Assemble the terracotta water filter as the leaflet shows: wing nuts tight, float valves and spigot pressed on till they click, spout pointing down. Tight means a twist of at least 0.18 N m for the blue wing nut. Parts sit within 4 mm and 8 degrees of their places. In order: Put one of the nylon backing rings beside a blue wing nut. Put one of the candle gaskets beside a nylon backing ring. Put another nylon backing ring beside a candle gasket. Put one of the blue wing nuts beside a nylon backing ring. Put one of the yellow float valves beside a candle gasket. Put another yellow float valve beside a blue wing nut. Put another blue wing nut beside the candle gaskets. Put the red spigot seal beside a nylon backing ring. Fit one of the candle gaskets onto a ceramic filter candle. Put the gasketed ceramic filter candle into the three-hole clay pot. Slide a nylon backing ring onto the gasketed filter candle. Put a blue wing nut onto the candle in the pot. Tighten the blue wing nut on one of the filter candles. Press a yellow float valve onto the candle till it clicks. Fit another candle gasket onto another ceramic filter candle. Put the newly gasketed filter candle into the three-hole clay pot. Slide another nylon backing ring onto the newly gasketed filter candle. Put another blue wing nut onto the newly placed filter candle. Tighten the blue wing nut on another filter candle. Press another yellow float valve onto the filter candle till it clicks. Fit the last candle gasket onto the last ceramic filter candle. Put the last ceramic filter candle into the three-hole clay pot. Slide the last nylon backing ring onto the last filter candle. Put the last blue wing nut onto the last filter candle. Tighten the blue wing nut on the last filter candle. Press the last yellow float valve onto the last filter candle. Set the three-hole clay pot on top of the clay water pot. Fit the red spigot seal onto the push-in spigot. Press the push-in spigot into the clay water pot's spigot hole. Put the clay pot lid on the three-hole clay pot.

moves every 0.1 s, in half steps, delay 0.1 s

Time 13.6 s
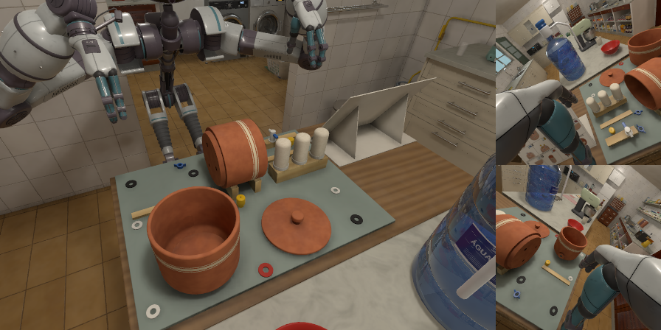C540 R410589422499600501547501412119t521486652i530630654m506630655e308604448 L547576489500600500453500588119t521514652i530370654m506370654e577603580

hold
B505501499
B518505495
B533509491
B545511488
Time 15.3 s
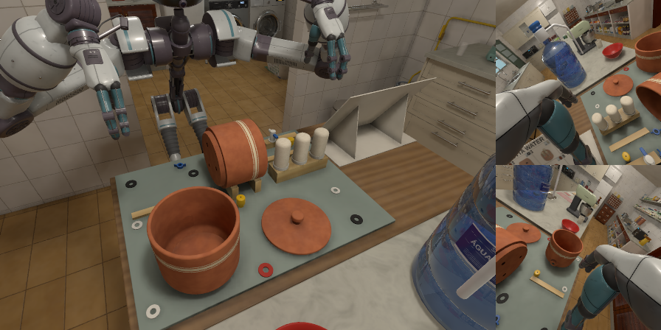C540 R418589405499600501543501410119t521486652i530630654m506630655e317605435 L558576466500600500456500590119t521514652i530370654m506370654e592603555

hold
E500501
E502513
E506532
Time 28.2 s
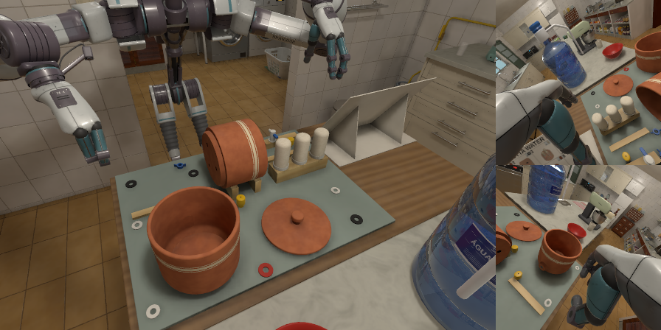C540 R417599371502600503565501424026t524525633i525589635m508554593e302563448 L558576466500600500457500590119t521514652i530370654m506370654e590586574

R531562417498486499500t500502500
R535560417496486498500t500501500
R534560419496486498500t500503499i500497499m500500499
R538560421498486499500t500500499i500499500m500500501e569524462
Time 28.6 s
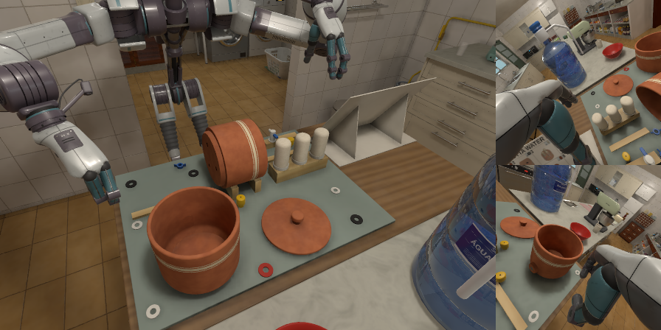C540 R423612355502600503572500430024t524527633i525588635m508554593e313569440 L558576466500600500456500590119t521514652i530370654m506370654e590586574

R540560421498486499500t500501500i500500501m500500501e575524463
R543562423498486499500i500502501m500500501e582526463
R545564424497486501500i500501500
R548564427497486501500
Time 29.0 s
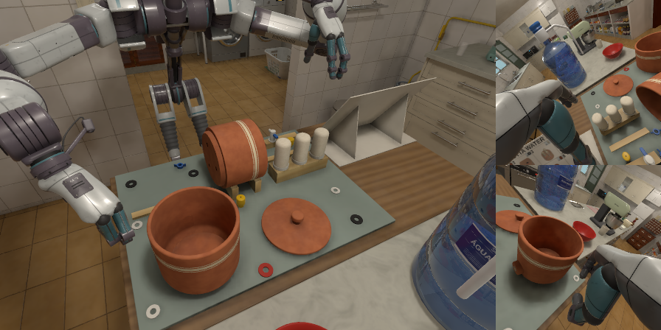C540 R431624339502600503579500438022t524528633i525588635m508554593e329574432 L558576466500600500456500590119t521514652i530370654m506370654e590586574

R551564429496484500500
R554564433496484500500
R555564435495484502500
R547562447496486503500
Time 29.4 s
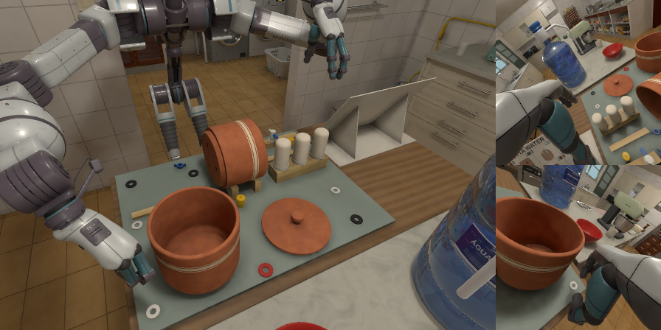C540 R441637324502600503585500447022t524529633i525588635m508554593e351581425 L558576466500600500456500590119t521514652i530370654m506370654e590586574

R537558460496490503500
R522548477
R511540490497498501500
R502524496
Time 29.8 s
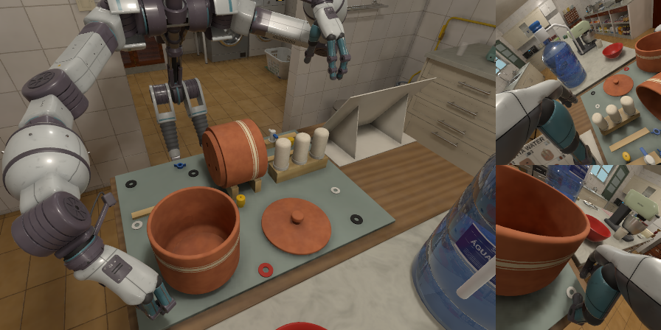C540 R449650316501600502589500454022t524529633i525588635m508554593e373585423 L559576466500600500456500590119t521514652i530370654m506370654e590586574

hold
R500500500497500501500
hold
hold
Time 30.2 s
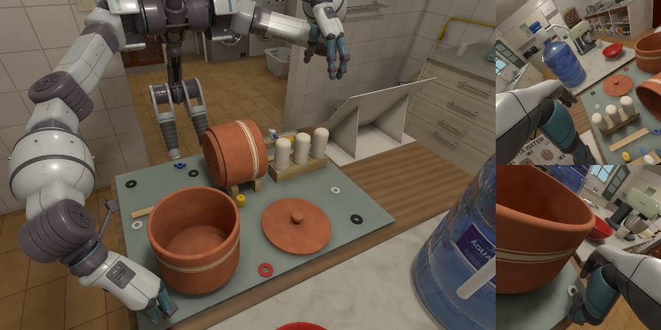C540 R449653315500600501589500454022t524529633i525588635m508554593e374587424 L558576466500600500457500590119t521514652i530370654m506370654e590586574

hold
R501504498
R502508496
R504512497
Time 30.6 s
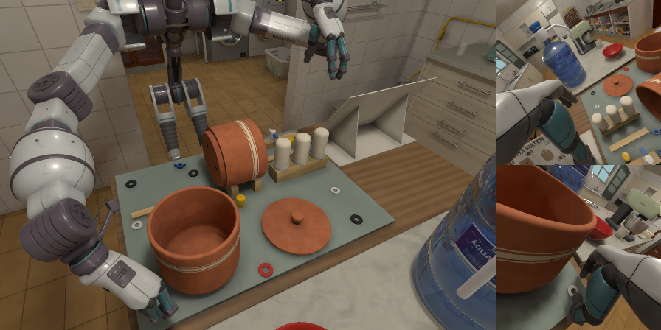C540 R449653315500600500589500454022t524529633i525588635m508554593e374587424 L558576466500600500457500590119t521514652i530370654m506370654e590586574

R502512496
R499512497
R499512497
R501512498
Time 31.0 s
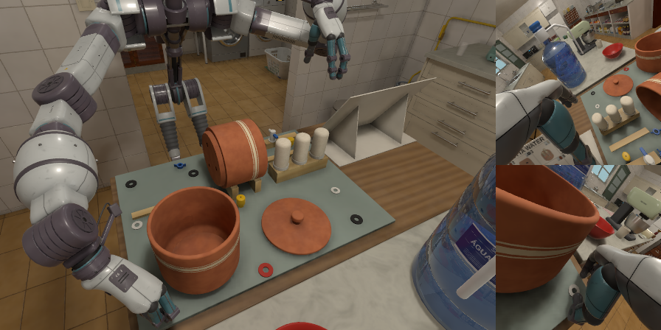C540 R449655315500600501589500454022t524529633i525588635m508554593e377588424 L558576466500600500456500590119t521514652i530370654m506370654e590586574

R502512496
R504510497
R501510498
R500510500
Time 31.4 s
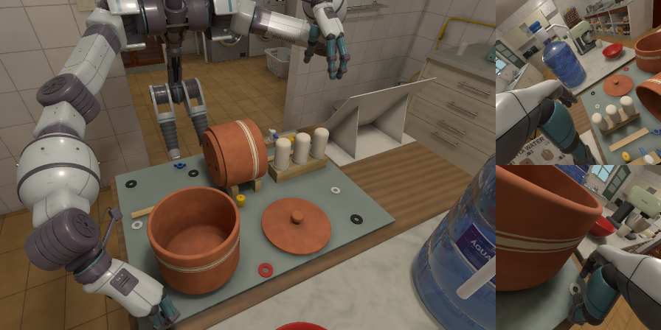C540 R450658314500600501589500454022t524529633i525588635m508554593e379588424 L558576466500600500457500590119t521514652i530370654m506370654e590586574

R498510499
R500510500
R500510500
R500508500
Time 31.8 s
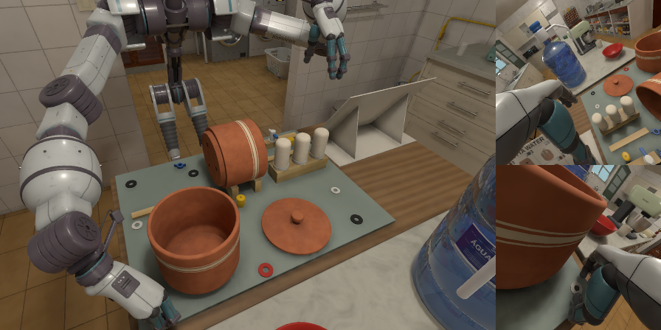C540 R449660314500600500589500454022t524529633i525588635m508554593e380589424 L558576466500600500457500590119t521514652i530370654m506370654e590586574

R500506500
R500504500
R499506502
R499506502
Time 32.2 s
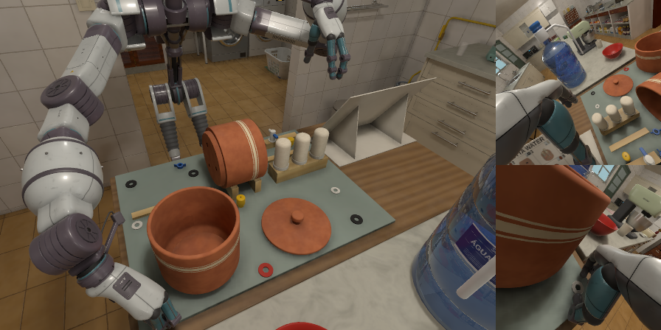C540 R450661314500600500589500454022t524529633i525588635m508554593e381590424 L558576466500600500457500590119t521514652i530370654m506370654e590586574

R500500500
Ri500500501
hold
hold
hold
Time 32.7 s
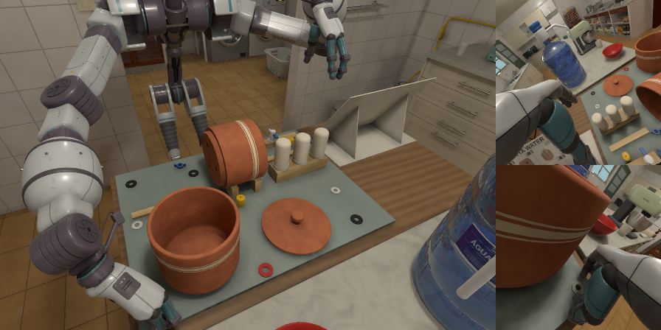C540 R450661314500600500589500454022t524529633i525588635m508554593e381590424 L558576466500600500457500590119t521514652i530370654m506370654e590586574

hold
Rt500501500i500499500
Rt500504500i500496500
Rt500505500i501495500
Ri501495500
Ri501495500
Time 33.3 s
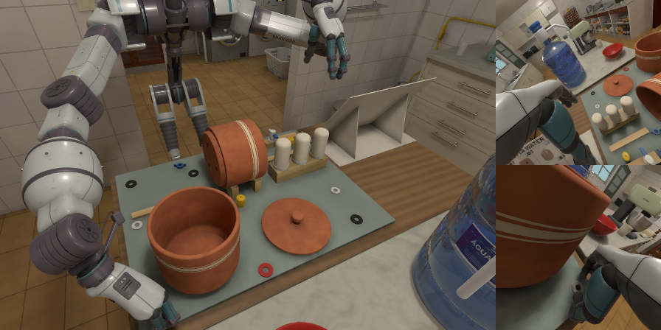C540 R450661314500600500589500454016t524532633i526584635m508554593e381590424 L558576466500600500457500590119t521514652i530370654m506370654e590586574

Ri500495500
Rt500502500i500495500
Rt500503500i500495500
Rt500503500i501495500
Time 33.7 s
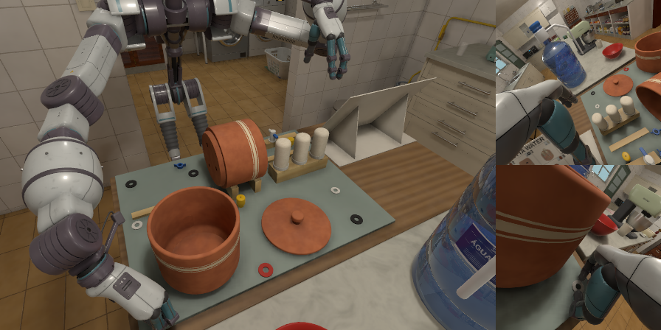C540 R450661314500600500589500454012t524534633i526579635m508554593e381590424 L558576466500600500457500590119t521514652i530370654m506370654e590586574

Rt500500499i500499499m500500499
R500504500t500502498i500498498m500499496
hold
Rt500504499i500497500m500500496
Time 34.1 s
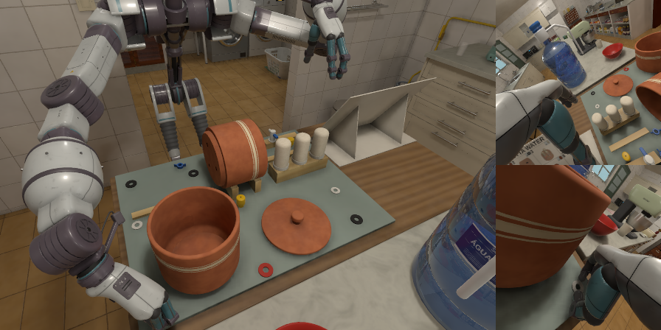C540 R450661314500600500589500454011t524535633i526578635m508554591e381590424 L558576466500600500457500590119t521514652i530370654m506370654e590586574

Rm500500496
Rm500500496
Rm500500496
Rm500500496
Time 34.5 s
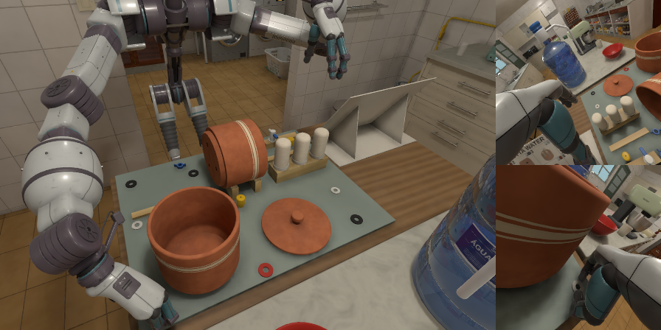C540 R450661314500600500589500454011t524535634i526578635m508554586e381590424 L558576466500600500457500590119t521514652i530370654m506370654e590586574

hold
Rm500501497
hold
R500496500
R499484502
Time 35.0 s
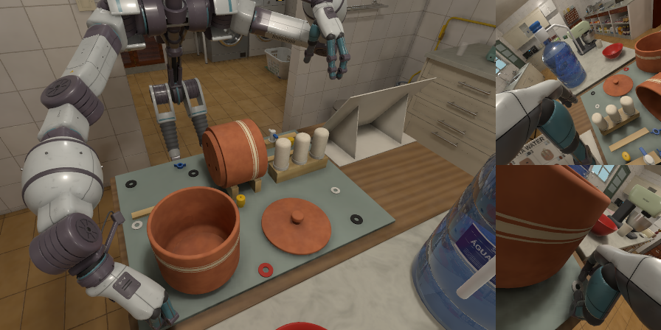C540 R450661314500600500589500454011t524535634i526578635m508555582e381590424 L558576466500600500457500590119t521514652i530370654m506370654e590586574

R497464501
R494444504t500502499
R477448520501504498500m500500501
R457466544503508495500m500500502
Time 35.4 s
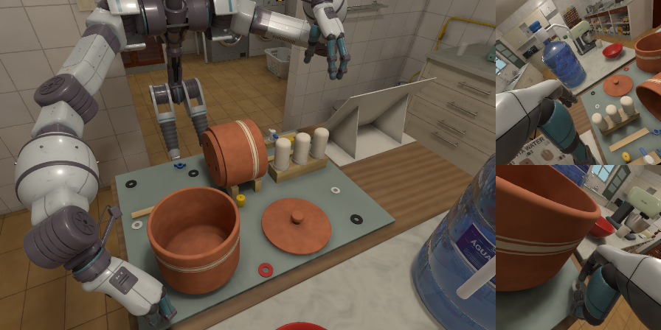C540 R449654314500600500589500454011t524535633i526578636m508555582e376588424 L558576466500600500457500590119t521514652i530370654m506370654e590586574

R437486563503512493500m500500503e346508522
R429494575503512493500
R431498585505512494500
R438500592505512494500i501497498
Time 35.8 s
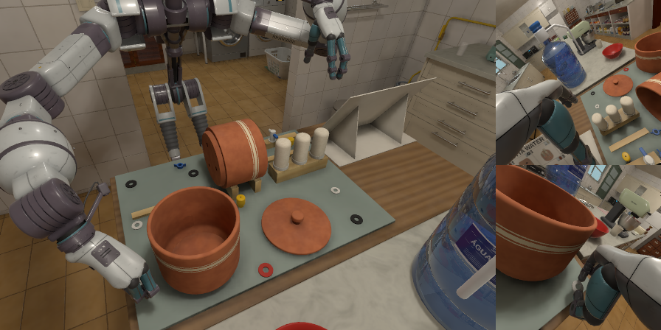C540 R439650326503600501585498448011t524535633i526578636m508555584e348588428 L558576466499600500457500590119t521514652i530370654m506370654e590586574

R449498598504510495500i501496498m500500499e379494549
R458500602504508497500t501503499m500500498e390482550
R470500605504508497500m500500497
R479502610504506497500t500503499
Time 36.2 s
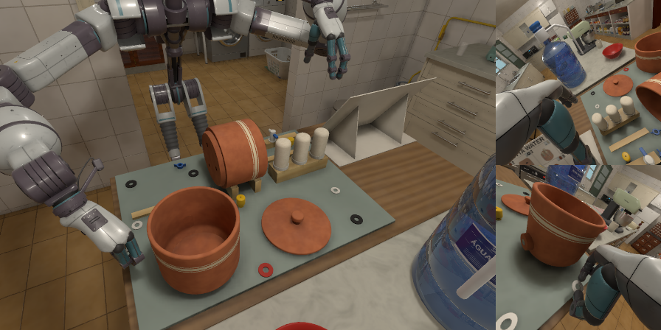C540 R428649345505600502581497442011t524535634i526578636m508555584e322587437 L558576466499600500457500590119t521514652i530370654m506370654e590586575

R487500611503506499500
R494500610502504501500
R500500611502504501500
R503502610501502503500e456484532
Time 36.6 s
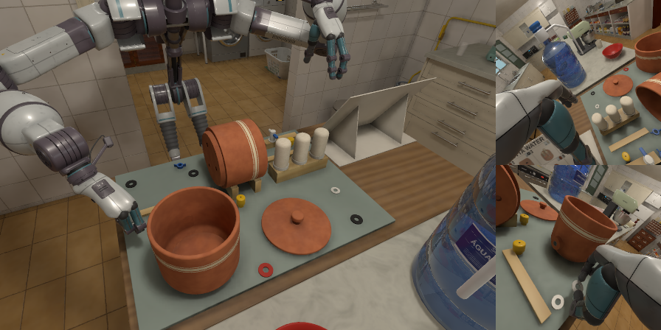C540 R425649367506600502578496438011t524535634i526578636m508555582e307584447 L558576466499600500457500590119t521514652i530370654m506370654e590586574

R505502611501502503500e462484528
R506498609501502503500e468486525
R508500610503504504500
R510500609
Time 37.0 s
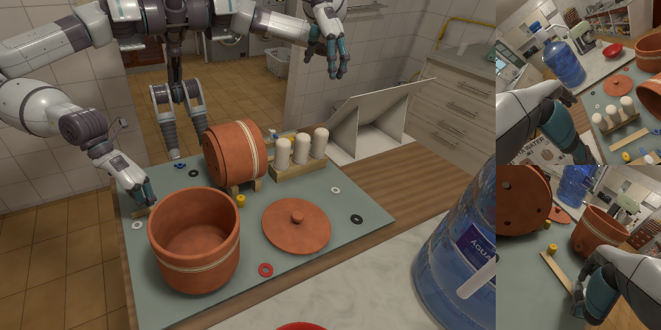C540 R425649390505600501577497436011t524535634i526578636m508555582e298581453 L558576466500600500457500590119t521514652i530370654m506370654e590586574

R512502610501502503500
R510500609500502504500
R513498608500502504500
R513498608
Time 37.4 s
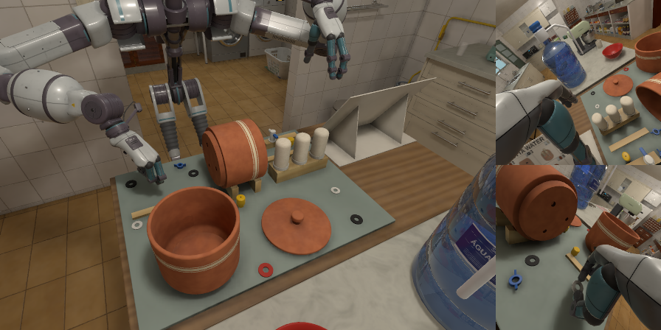C540 R427649413503600501575499434011t524535634i526578636m508555582e294581457 L558576466500600500457500590119t521514652i530370654m506370654e590586574

R513508599501502503500e502508501
R510524582e505512498
R507536556499500502500e510518498
R502544528499500502500e507520499
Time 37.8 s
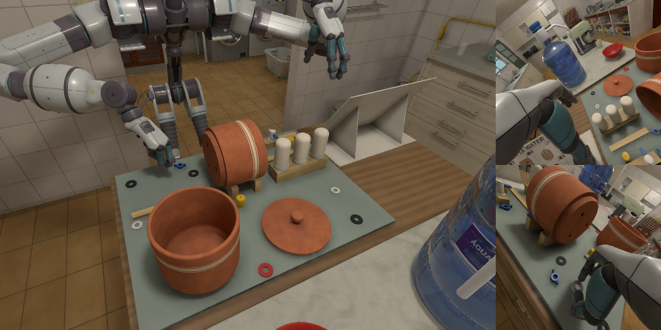C540 R429650433501600500574499433011t524535634i526578636m508555582e294583458 L558576466500600500456500590119t521514652i530370654m506370654e590586574

R500536509
R500520500502500501500t500502499i500497499m500500501
Rm500500502
Rm500500503
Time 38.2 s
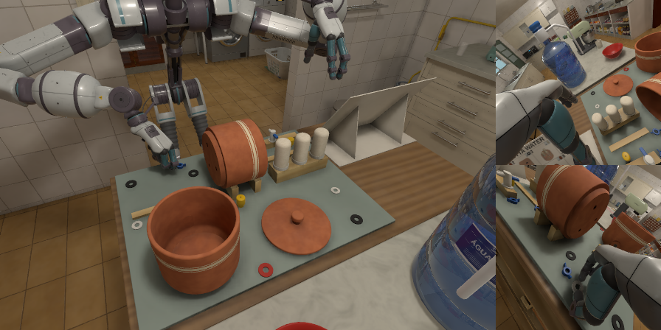C540 R429657436500600500574500433011t524535634i526578636m508555582e295586458 L558576466500600500457500590119t521514652i530370654m506370654e590587574

hold
R500502500
R500506500
R500510500
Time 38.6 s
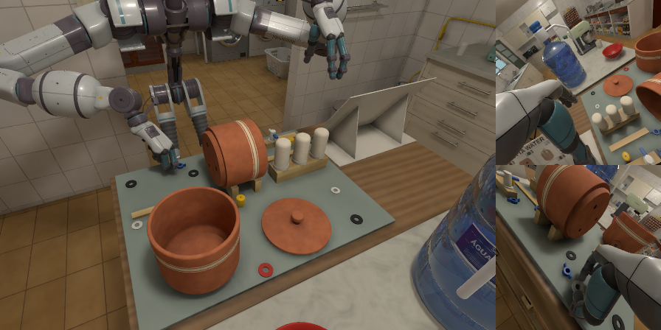C540 R430657436500600500574500433011t524535634i526578636m508555584e295586458 L558576466500600500457500590119t521514652i530370654m506370654e590586574

R500512500
R500510500
R500508500
R500506500
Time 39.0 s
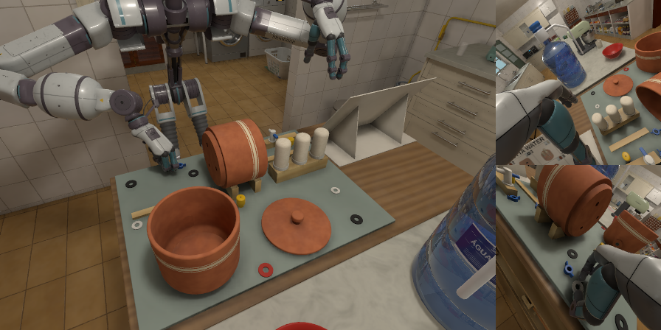C540 R430659436500600500574500433011t524535634i526578636m508555584e295587458 L558576466500600500457500590119t521514652i530370654m506370654e590586574

R500506500
R500506500
R500506500
R500508500
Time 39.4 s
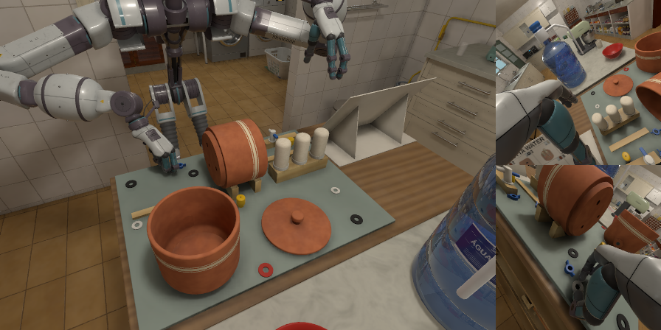C540 R430660436500600500574500433011t524535634i526578636m508555584e295588458 L558576466500600500457500590119t521514652i530370654m506370654e590586574

R500500500
hold
hold
hold
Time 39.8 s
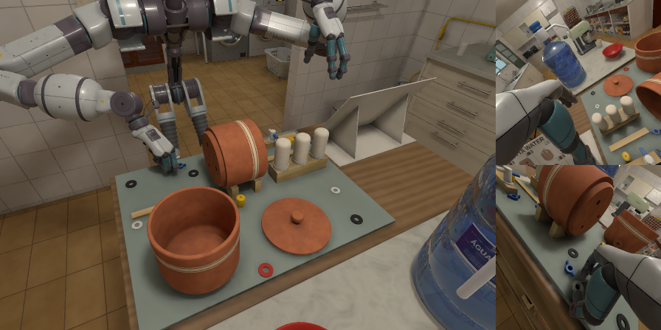C540 R430660436500600500574500433011t524535634i526578636m508555584e295588458 L558576466500600500457500590119t521514652i530370654m506370654e590587574

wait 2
Rt500501499i500499499
Rt500501500i500499500
Rt500499500i500501500
hold
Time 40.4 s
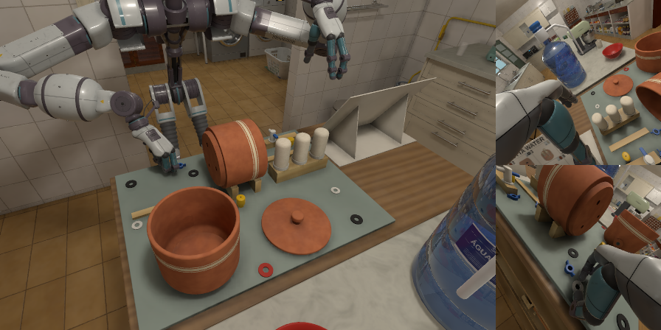C540 R430660436500600500574500433011t524535634i526578636m508555584e295588458 L558576466500600500457500590119t521514652i530370654m506370654e590586574

Rt500498500i500502500
Rt500497500i499505500m500500502
Rt500494500i499508499m500499505
Rt500496500m500499506
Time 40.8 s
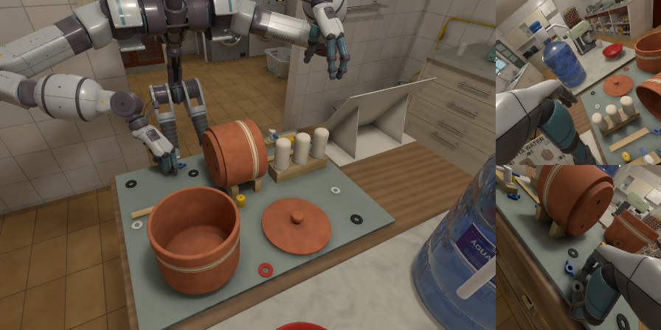C540 R430660436500600500574500433016t524532634i526581636m508555585e295588458 L558576466500600500457500590119t521514652i530370654m506370654e590586574

Rt500499500i500504500m500500505
Rm500500504
hold
hold
hold
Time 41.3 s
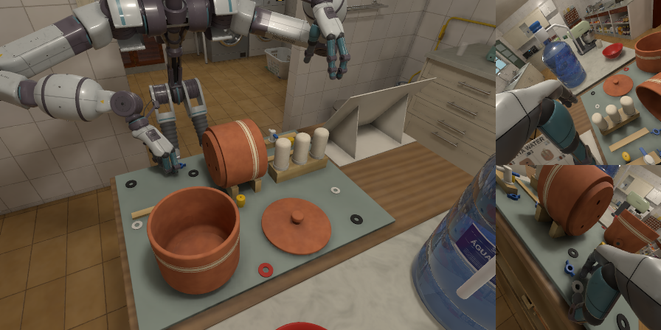C540 R430660436500600500574500433020t524530634i526587635m508554593e295588458 L558576466500600500457500590119t521514652i530370654m506370654e590586574

hold
R500490500
R500474500
R502450501
R505430504504500502500
R515416511509500504500
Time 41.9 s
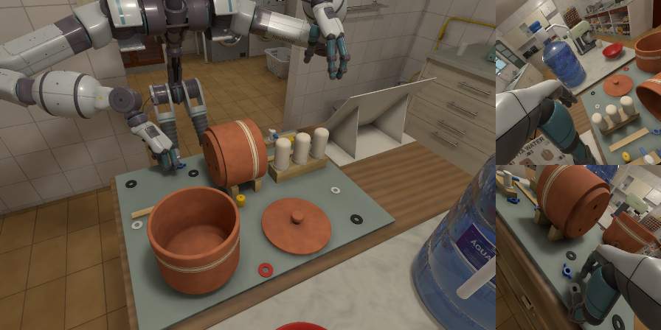C540 R430655436500600500574500433020t524530634i526587635m508554593e295586458 L558576466500600500457500590119t521514652i530370654m506370654e590587574

R527410522517500506500
R540410532521500508500e551482449
R547412540523500508500
R551416546520502509500
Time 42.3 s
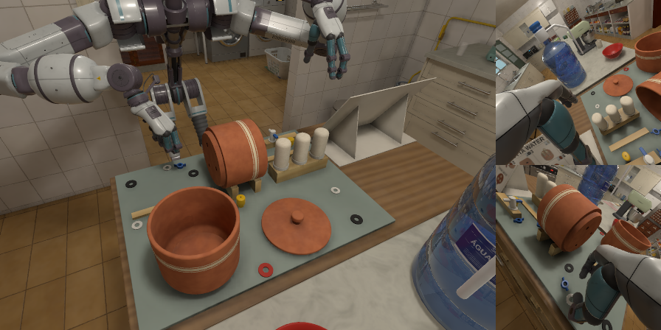C540 R434638441497599510574509433020t524530634i526587635m508554593e300582452 L558576466500600500456500590119t521514652i530370654m506370654e590587574

R556424551516502508500
R563434554512504508500
R575450556508506506500e614496432
R585466558503506504500e628500437
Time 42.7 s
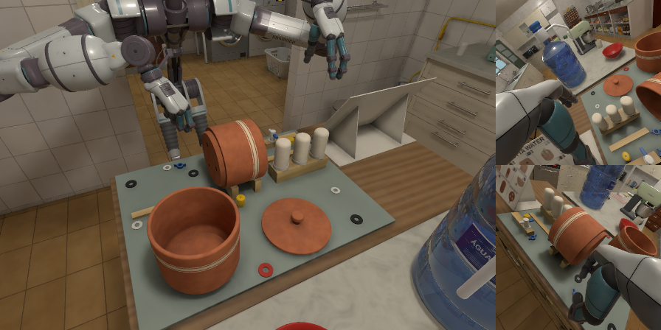C540 R445622451492598521572520433020t524530634i526587635m508554593e317581439 L558576466500600500456500590119t521514652i530370654m506370654e590587574

R592484559499508502500e636506443
R592496557495508502500
R593508555489510499500
R592516553488512497500
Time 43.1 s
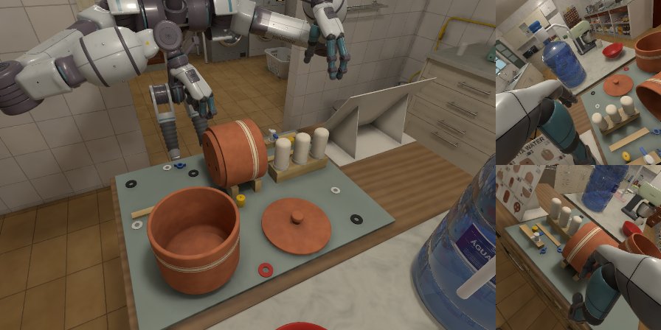C540 R463618463491597521568521429020t524530634i526587635m508554593e344582427 L558576466500600500456500590119t521514652i530370654m506370654e590587574

R592526548486512496500e641520483
R592534539486512496500e636522494
R593544529486514496500e628524501
R590554516486516496500e613532509
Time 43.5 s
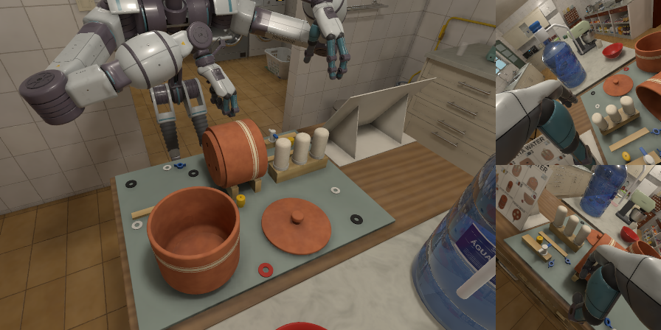C540 R482622472495599513562513422020t524530634i526587635m508554593e373586423 L558576466500600500456500590119t521514652i530370654m506370654e590586574

R587560504486516496500e597534515
R584566491488516497500e583534517
R579570482491518496500e570536520
R569570480491516496500e557536520
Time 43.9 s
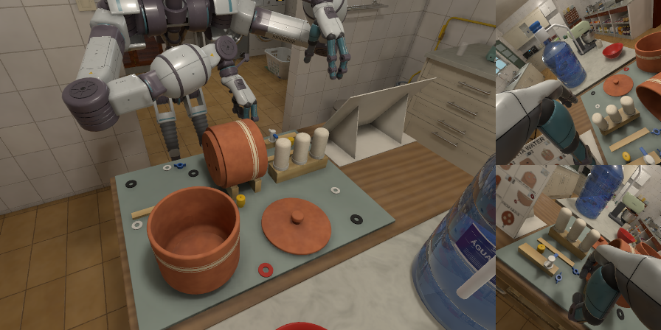C540 R500634473497600505553506415020t524530634i526587635m508554593e394593426 L558576466500600500456500590119t521514652i530370654m506370654e590586574

R553566481493512497500e540532519
R533560487495508497500e522530515
R516550490e505524509
R504536495
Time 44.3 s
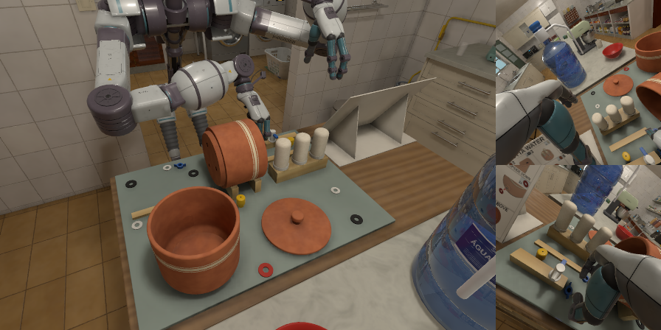C540 R512647470499600501544501410020t524530634i526587635m508554593e404599430 L558576466500600500456500590119t521514652i530370654m506370654e590586574

R499518497
hold
hold
hold
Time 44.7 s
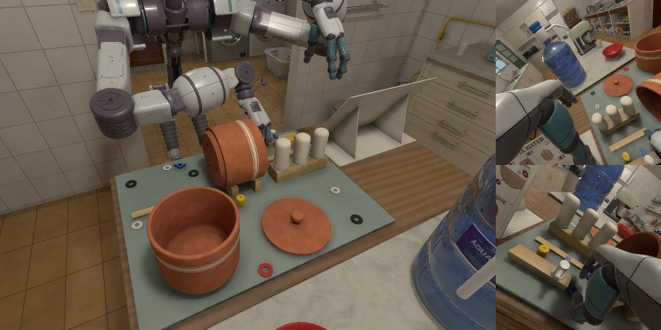C540 R512652470500600500544500410020t524530634i526587635m508554593e404601431 L558576466500600500457500590119t521514652i530370654m506370654e590586574

R501502498
R501508498
R501512498
R501512498
R501510498
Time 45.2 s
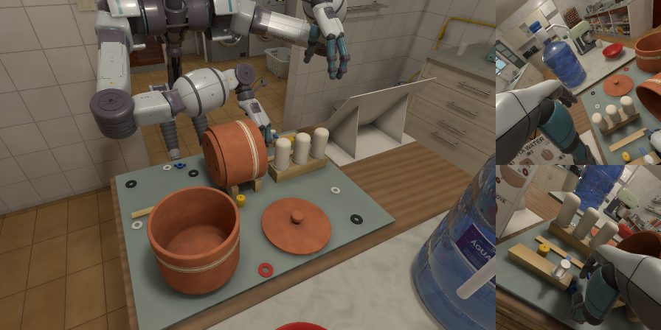C540 R513653469500600500544500410020t524530634i526587635m508554593e403602431 L558576466500600500457500590119t521514652i530370654m506370654e590586574

R500512500
R500512500
R501512498
R501510498
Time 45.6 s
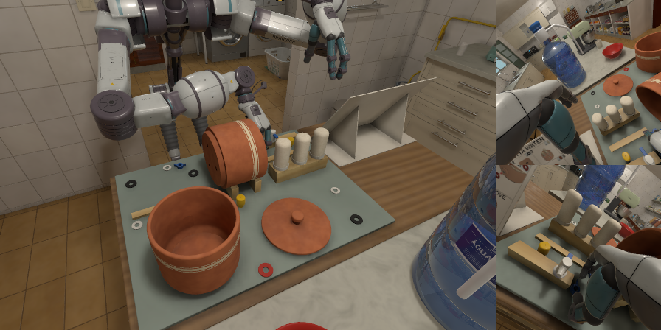C540 R513656469500600500544500410020t524530634i526587635m508554593e403603431 L558576466500600500457500590119t521514652i530370654m506370654e590586574

R501510498
R500510500
R500510500
R500510500
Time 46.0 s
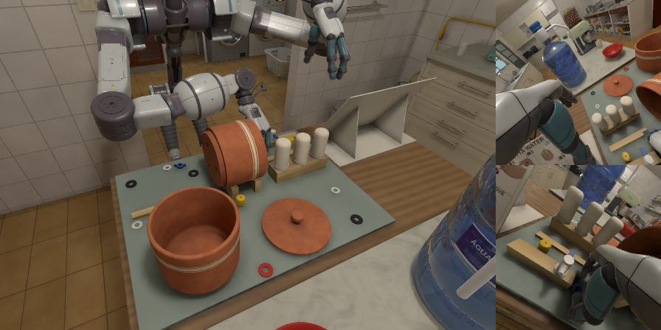C540 R513658469500600500544500410020t524530634i526587635m508554593e403605432 L558576466500600500457500590119t521514652i530370654m506370654e590586574

R500500500
hold
hold
hold
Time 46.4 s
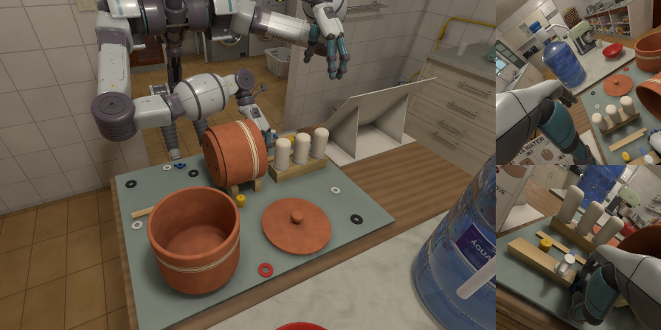C540 R513658469500600500544500410020t524530633i526587635m508554593e402605432 L558576466500600500457500590119t521514652i530370654m506370654e590586574

hold
hold
hold
R500502500
R500504500
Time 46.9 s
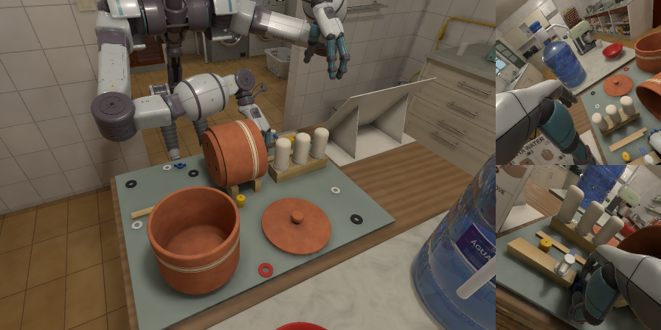C540 R513658469500600500544500410020t524530633i526587635m508554593e402605432 L558576466500600500457500590119t521514652i530370654m506370654e590586574

R500508500
R501510498
R500500500
hold
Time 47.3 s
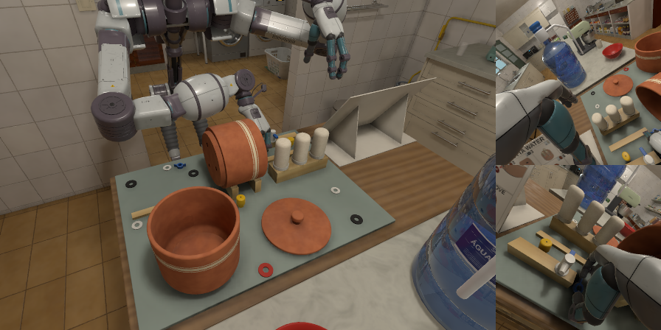C540 R513659469500600500544500410020t524530633i526587635m508554593e402605432 L558576466500600500457500590119t521514652i530370654m506370654e590586574

R501500498
hold
hold
hold
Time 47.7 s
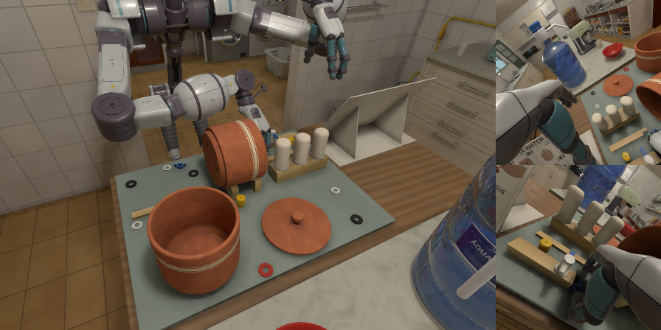C540 R513658469500600500544500410020t524530633i526587635m508554593e402605432 L558576466500600500457500590119t521514652i530370654m506370654e590586574

Rt500503500i500497500
Rt500505500i500495500
Ri500495500
Ri500495500
